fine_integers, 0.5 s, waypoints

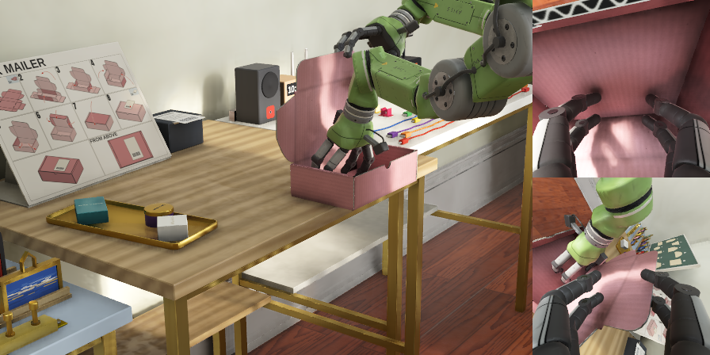R 546 -97 1014, 14 88 -46, 40 37 83, 55, tips 18 -35 146, 18 35 147, -18 36 147, -18 -35 146. L 531 -16 803, 37 -7 -93, 19 98 0, 61, tips 18 41 146, 18 -36 145, -18 -39 146, -18 39 146. Base. Camera -415 1338 1316, 61 -73 -29, -77 -64 -3
54633,-9748,101448,-6466,-25181,-15755,5452,1847,-3510,14634,1842,3542,14677,-1842,3609,14655,-1842,-3505,14643,53127,-1649,80335,2615,27466,-525,6085,1752,4122,14589,1842,-3563,14463,-1842,-3853,14634,-1842,3908,14636,0,0,0

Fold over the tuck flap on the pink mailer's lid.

53907,-10474,99843,626,-28938,-17327,5466,1847,-3525,14636,1842,3576,14658,-1842,3592,14674,-1842,-3565,14644,52721,-1423,78508,2655,27525,-529,6197,1878,3833,14606,1842,-3843,14638,-1842,-3843,14641,-1842,3874,14639,2,10,3
